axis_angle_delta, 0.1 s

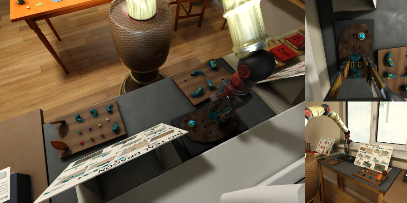R 712 -68 111, -1 -1 -100, -99 16 1, 40. Camera 806 -441 694, -43 27 -86, 56 83 -2

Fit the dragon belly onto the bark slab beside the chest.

position: 1.1 -0.2 -2.9; rotation: -0.72 -0.70 0.00 0.4; gripper: 3.1
